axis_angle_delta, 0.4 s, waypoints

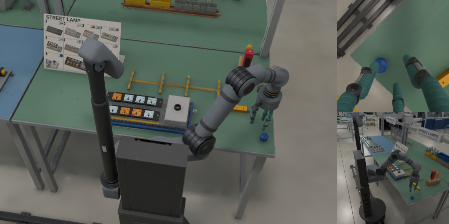R 368 -423 119, -1 2 -100, -1 100 2, 54. Base. Camera -782 -119 1453, 65 7 -76, 15 -99 3

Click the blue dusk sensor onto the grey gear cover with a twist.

position: -0.5 -4.2 -4.2; rotation: -0.97 -0.24 0.00 0.7
base: 0.0 0.0 0.0
